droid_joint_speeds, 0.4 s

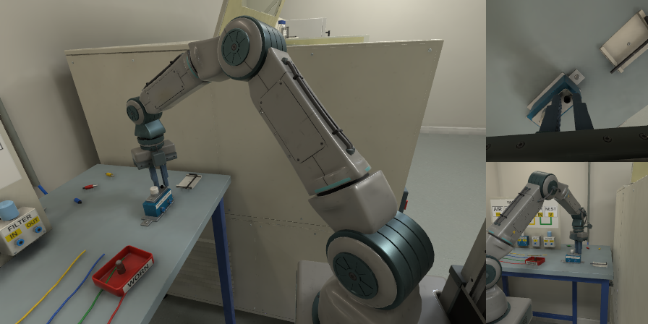R joints 42 39 21 82 -15 62 -155, 573 -281 70, 0 0 -100, -68 -73 0, 16. Torso joints 502. Base. Camera 184 312 453, 20 -87 -44, -98 -20 -5

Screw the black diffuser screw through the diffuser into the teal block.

[0.00, 0.00, 0.00, 0.00, 0.00, 0.00, -0.01, 0.96, 0.000, 0.000, 0.000, 0.000]
